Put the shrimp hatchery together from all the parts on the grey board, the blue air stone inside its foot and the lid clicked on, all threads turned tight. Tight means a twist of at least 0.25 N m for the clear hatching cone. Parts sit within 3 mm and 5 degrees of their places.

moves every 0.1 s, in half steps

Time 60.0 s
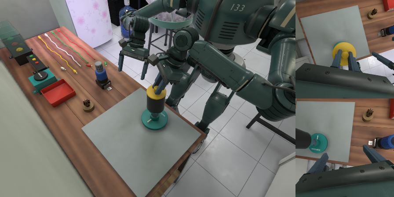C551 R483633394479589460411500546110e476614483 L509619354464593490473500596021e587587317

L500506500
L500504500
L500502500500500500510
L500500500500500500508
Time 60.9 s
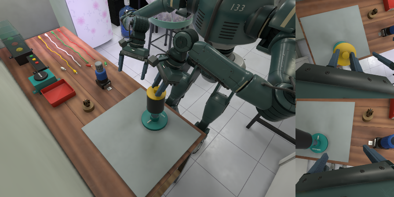C551 R483633394479589460411500546110e476614483 L509619354464593490473500596033e587587317

L515474503
L521462502
L535454503
L550450505500500500540
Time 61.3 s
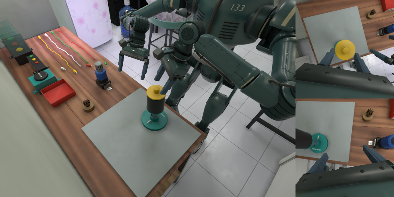C551 R483633394479589460411500546110e476614483 L512613355464593490473500596061e589584316

L562448504500500500540
L570450503500500498540
L568456503500500498532
L560464503e538464484
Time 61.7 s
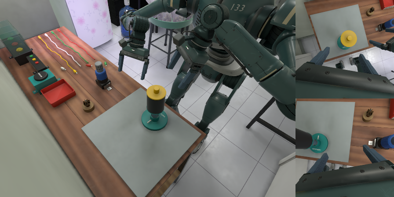C551 R483633394479589460411500546110e476614483 L527602356464593490473500596096e596579312

L543474502e536460487
L527484501e523468493
L513492502e513484495
hold
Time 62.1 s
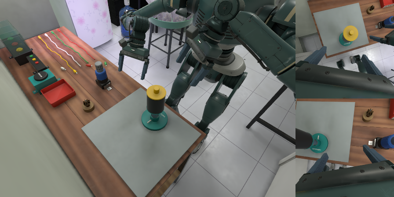C551 R483633394479589460411500546110e476614483 L534598357464593490473500596110e601573310

hold
hold
hold
hold
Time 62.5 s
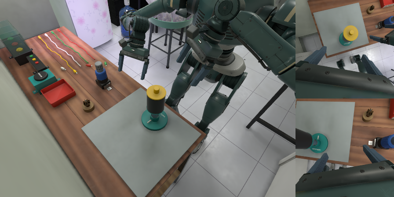C551 R483633394479589460411500546110e476614483 L534598357464593490473500596110e602573310

hold
hold
hold
hold
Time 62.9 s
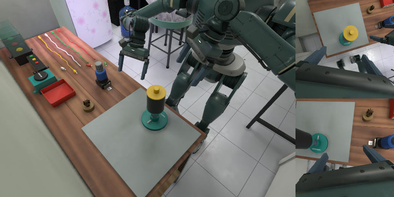C551 R483633394479589460411500546110e476614483 L534598357464593490473500596110e601573310

done
